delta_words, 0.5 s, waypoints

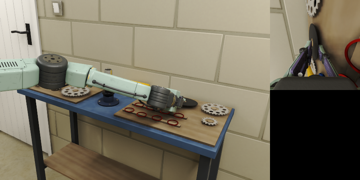R 202 388 909, 46 41 79, -21 91 -35, 18. Base. Camera 424, 1 35 94, 100 -3 0

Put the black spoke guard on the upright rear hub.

R right 4 up 15 away 5 tipaway 5 tipright 3 close 18 B500500500
